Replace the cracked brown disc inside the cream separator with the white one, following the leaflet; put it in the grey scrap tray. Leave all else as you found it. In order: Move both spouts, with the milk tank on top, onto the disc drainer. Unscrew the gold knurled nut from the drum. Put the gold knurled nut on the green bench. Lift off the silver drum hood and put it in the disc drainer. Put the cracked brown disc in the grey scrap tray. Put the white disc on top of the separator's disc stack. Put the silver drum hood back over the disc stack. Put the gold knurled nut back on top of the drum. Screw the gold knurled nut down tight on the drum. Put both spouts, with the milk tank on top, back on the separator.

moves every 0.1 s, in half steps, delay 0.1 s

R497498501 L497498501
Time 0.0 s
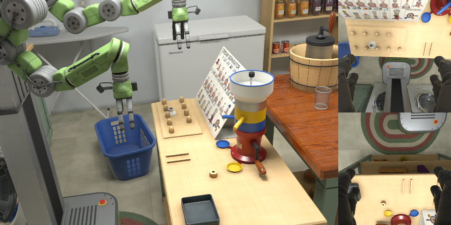C527 R446649533500600500487500599126t518426647i518574647m482574647r482426647e374613544 L503607621500600500513500401126t518574647i518426647m482426647r482574647e430568632

L497492501
L496482502
L496464502
L497446501
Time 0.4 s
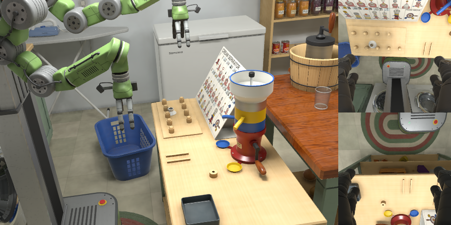C527 R446649533500600500487500599126t518426647i518574647m482574647r482426647e374613544 L503604621500600500513500401126t518574647i518426647m482426647r482574647e430566632

L496448500
L497462501
L496478502
L496490502
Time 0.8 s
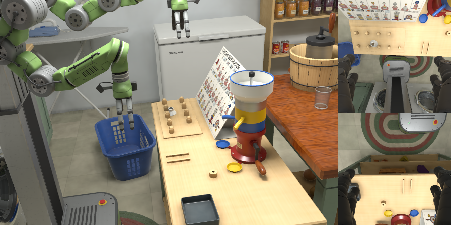C527 R446649533500600500487500599126t518426647i518574647m482574647r482426647e374613544 L503594621500600500513500401126t518574647i518426647m482426647r482574647e430558632

hold
hold
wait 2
L494498501
hold
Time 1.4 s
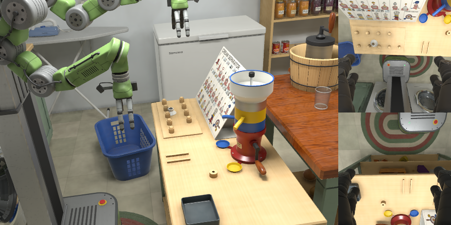C527 R446649533500600500487500599126t518426647i518574647m482574647r482426647e374613544 L502594621500600500513500401126t518574647i518426647m482426647r482574647e430557632

hold
L496498502
R499506502 L496504502
R499518502e503520499 L496518502e500516500
R497532501e503534499 L497534501e500532500
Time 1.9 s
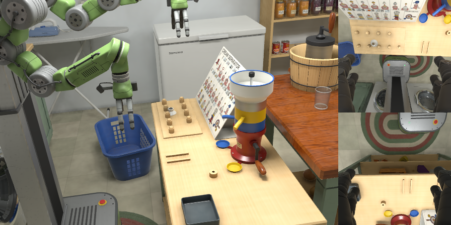C527 R446650533500600500487500599126t518426647i518574647m482574647r482426647e374613544 L502594622500600500513500401126t518574647i518426647m482426647r482574647e430557632

R497540501e500542500 L497542501e502542501
R499538502e503540499 L497536501e502538501
R497526501e504530500 L497524501e503528499
Re503514499
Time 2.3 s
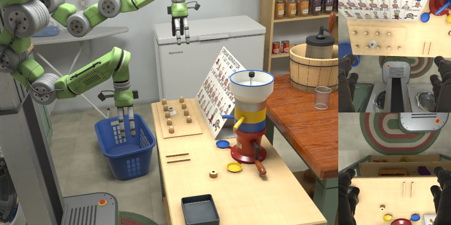C527 R446659533500600500487500599126t518426647i518574647m482574647r482426647e374623544 L502603621500600500513500401126t518574647i518426647m482426647r482574647e430566632

hold
hold
hold
hold
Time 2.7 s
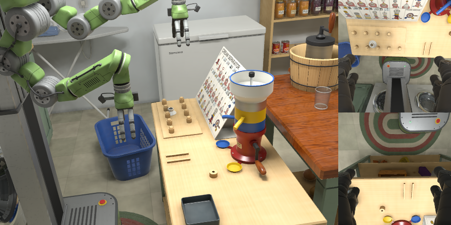C527 R446660533500600500487500599126t518426647i518574647m482574647r482426647e374623544 L502604621500600500513500401126t518574647i518426647m482426647r482574647e430566632

hold
hold
Re507508500
hold
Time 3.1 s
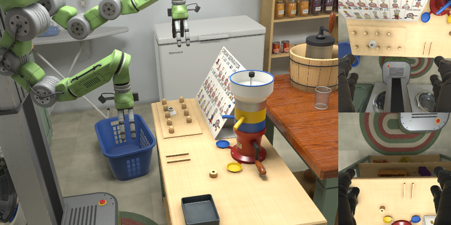C527 R446660533500600500487500599126t518426647i518574647m482574647r482426647e375624544 L502604621500600500513500401126t518574647i518426647m482426647r482574647e430567632

hold
hold
hold
hold
B505495500
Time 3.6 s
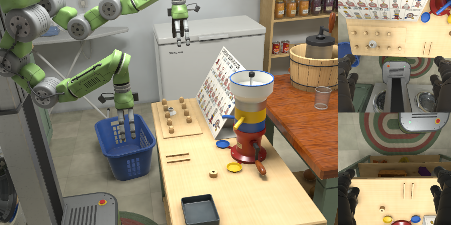C527 R446660533500600500487500599126t518426647i518574647m482574647r482426647e375624544 L502604621500600500513500401126t518574647i518426647m482426647r482574647e430567632

B513486500
B521478500
B527470500
B533463500
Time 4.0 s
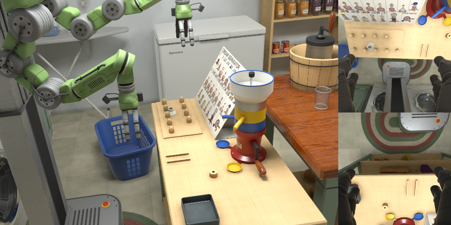C527 R453659528500600500487500599126t518426647i518574647m482574647r482426647e381624539 L508603617500600499513499401126t518574647i518426647m482426647r482574647e436567627

B539458500
B542455499
B543453499
B543454500
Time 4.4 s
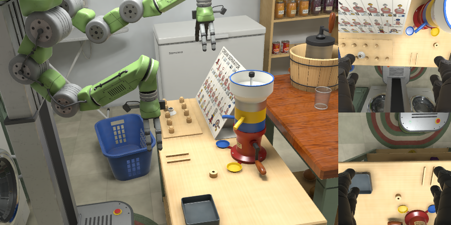C527 R476660508500600500488500599126t518426647i518574647m482574647r482426647e404624519 L532604596500600500513500401126t518574647i518426647m482426647r482574647e460567607

B542456500
B538459500
B533463500
B528469500
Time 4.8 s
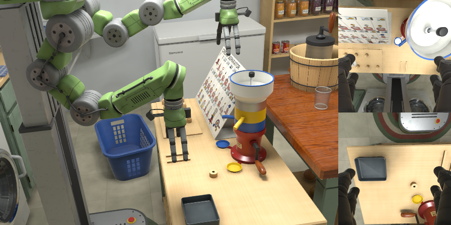C527 R494660493500600500487500599126t518426647i518574647m482574647r482426647e419624506 L550604581500600500513500401126t518574647i518426647m482426647r482574647e475567594

B521477499
R494496506 B513486500
hold
L489496510
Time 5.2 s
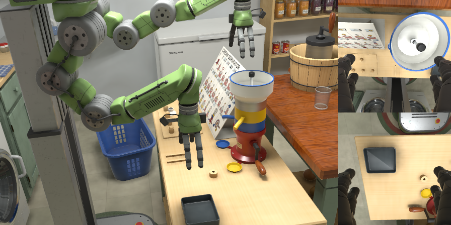C527 R503660485500600500487500599126t518426647i518574647m482574647r482426647e430624497 L559604573500600500513500401126t518574647i518426647m482426647r482574647e485567585

hold
hold
hold
hold
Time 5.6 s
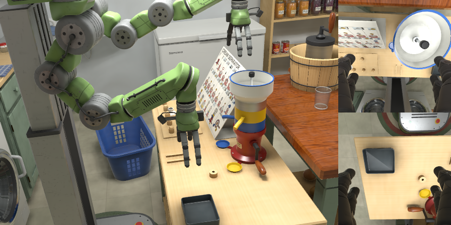C527 R501659487500600500487500599126t518426647i518574647m482574647r482426647e430624497 L557604575500600500513500401126t518574647i518426647m482426647r482574647e485567585

hold
hold
hold
hold
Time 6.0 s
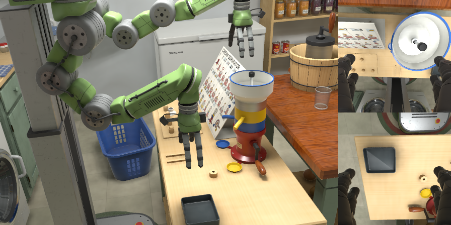C527 R502660486500600500487500599126t518426647i518574647m482574647r482426647e430624497 L558604574500600500513500401126t518574647i518426647m482426647r482574647e486567585

R511502502500510500500t500503500i500498500m500498500r500502500 L501504517504494490500
R531506500498522499500t500508500i500492500m500492500r500508500e531498496 L510514533508488479500
R559508504497542501500t500512500i500488500m500488500r500512500e518494497 L521526556516478460500e466588512
R581510506497560501500t500510500i500489500m500489500r500511500 L529532582520470442500
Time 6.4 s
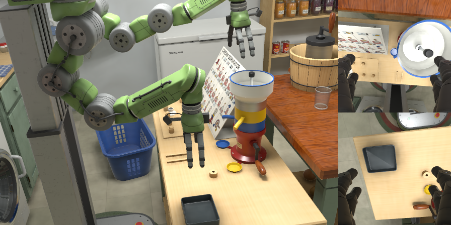C527 R507661486500600499500501600120t518432647i518568647m482568647r482432647e434624496 L560606579511599505519503402126t518574647i518426647m482426647r482574647e484572586

R595502508497566498500t500508500i500489500m500489500r500511500 L523524598523468430500
R597496512496568495500t500505500i500489500m500489500r500511500e595494496 L517514603525470423500e461586509
R597488514496570495500t500505500i500489500m500489500r500511500 L504524602526480422500
R598478517496570495500t500506500i500489500m500489500r500511500 L487542596531494418500
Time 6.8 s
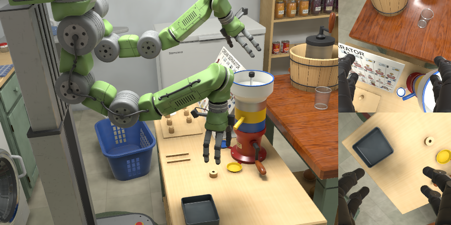C527 R528662488499600497549503587094t518443647i518553647m482553647r482447647e452622495 L568610601555579528543502410126t518574647i518426647m482426647r482574647e470598589

R598470522497570493500t500507500i500489500m500489500r500511500 L469564575531504432500
R600460525495572492500t500508500i500489500m500489500r500511500e596462509 L454588547524512451500
R594454527497568493500t500509500i500489500m500489500r500511500 L447608521514518459500
R581452525498562492500t500509500i500488500m500488500r500512500 L447610502503524457500
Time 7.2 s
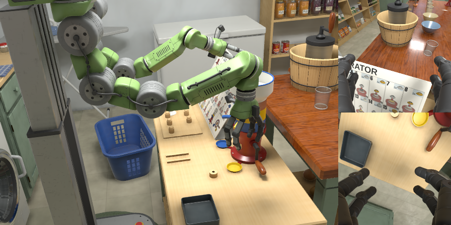C527 R550655492499600494587504550072t518452647i518540647m482540647r482460647e474616496 L561626615584541535538500408126t518574647i518426647m482426647r482574647e440627594

R560456521498548492500t500509500i500495500m500495500r500505500 L453594489497524460500
R530474512499528494500t500509500i500494500m500494500r500506500 L464562486495518471500
R511486505500512496500t500512500 L478536486496514481500
R503492502499504497500t500507498i500487497m500487497r500513497 L485528486496512488500
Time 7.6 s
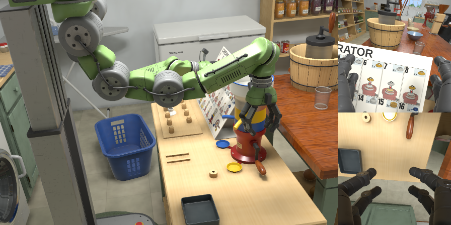C527 R561648496500600493598501521049t518466647i518531647m482531647r482469647e487609498 L552643612597518519521489403126t518574647i518426647m482426647r482574647e415637595

R503494502499504497500t500502499i500498499m500498499r500502499 L485526486496510488500e482492498
R505496503501504498500t500502500 L486524489496510488500
R503494502500504500500 L486524489496510488500
R501494503500504500500 L484522488496510488500
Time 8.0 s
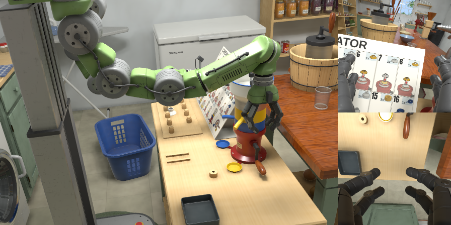C527 R563647496501600493598500519042t518470646i518527646m482527646r482473646e488608499 L550647610599511513515484402126t518574647i518426647m482426647r482574647e412636595

R503492502501504498500 L481524481496514488500
L468542456499528490500
R497500501500502500500e506512502 L456564424502540494500
L456564408507548497500
